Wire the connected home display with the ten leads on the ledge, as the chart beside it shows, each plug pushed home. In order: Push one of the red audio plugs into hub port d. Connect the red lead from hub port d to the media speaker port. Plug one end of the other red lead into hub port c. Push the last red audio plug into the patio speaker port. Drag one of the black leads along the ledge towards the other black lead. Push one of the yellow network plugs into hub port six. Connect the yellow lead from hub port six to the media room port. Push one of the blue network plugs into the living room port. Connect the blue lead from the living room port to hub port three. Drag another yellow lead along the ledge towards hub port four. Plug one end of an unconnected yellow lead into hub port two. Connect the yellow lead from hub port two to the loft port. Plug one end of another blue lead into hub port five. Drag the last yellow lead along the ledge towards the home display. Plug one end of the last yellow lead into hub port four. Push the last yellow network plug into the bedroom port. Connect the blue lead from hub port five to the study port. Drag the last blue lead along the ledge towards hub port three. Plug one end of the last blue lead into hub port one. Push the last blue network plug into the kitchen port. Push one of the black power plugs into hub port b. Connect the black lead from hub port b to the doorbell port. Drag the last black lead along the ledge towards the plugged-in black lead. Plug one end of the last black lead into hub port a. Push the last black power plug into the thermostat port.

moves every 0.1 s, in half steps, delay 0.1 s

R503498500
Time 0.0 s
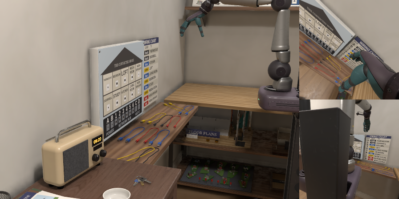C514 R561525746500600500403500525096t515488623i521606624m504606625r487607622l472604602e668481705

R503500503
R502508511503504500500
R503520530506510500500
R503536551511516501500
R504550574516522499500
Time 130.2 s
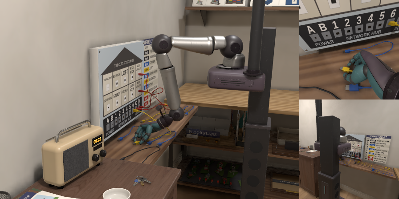C514 R487653656450572452431500572014t516526624i515568626m506544574r490540566l478539560e515533667

hold
Ri500494500
Rt499504500i500493499
Rt499504500i500493499
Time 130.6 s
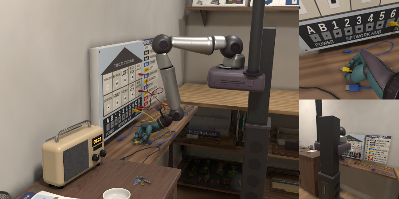C514 R487653656450572452431500572008t516530624i515562626m506544574r490540566l478539560e515533667

Rt499504500i501494500
Rt499500500i500499500
Rt499505498i501495498m500500499r500500499l500501499
Rt500510497i502491496m500500497r500500497l501501498
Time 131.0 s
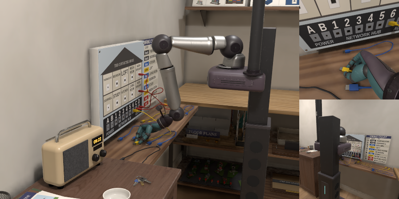C514 R487653656450572452431500572005t516531624i516558626m506544574r490540566l478539560e515533667

Rt500513496i502488496l501501497
Rm500500497r500500497
Rt500513496m500500497r500500497l501500498
Rm500500497r500500497l500500498
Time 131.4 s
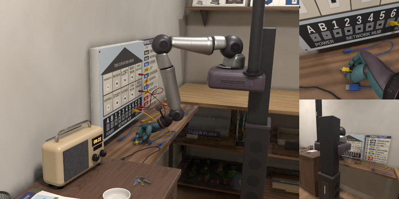C514 R487653656450572452431500572004t517532624i516557625m506544570r490540562l479540556e515533667

Rm500500497r500500497l500500498
hold
Rm500500497r500501497l500501498
hold
R501494501t501520493i503482492m500500497l500501498
R501488501t502529488i505473486r500501498l500501498
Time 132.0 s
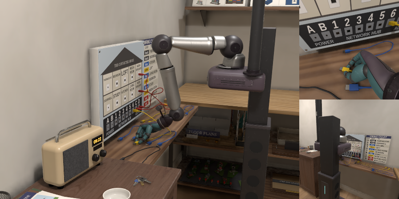C514 R487653656450572452431500572003t516532624i516557625m507544565r490541558l478541553e515533667

R503476503500502500500t502526490i505476488m500501498
R504464504500504500500t501518494i503484493m500501498
R504448510500506500500t501513496i502488496r500501499e506452498
R506434516499510501500l500500499
